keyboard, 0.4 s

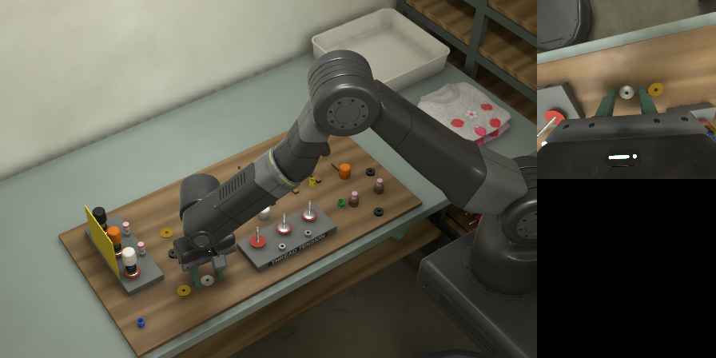R -124 1287 1025, 0 100 0, -88 0 -47, 39. Base. Camera 2091, 0 70 71, 100 0 0

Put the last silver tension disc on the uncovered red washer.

> x17
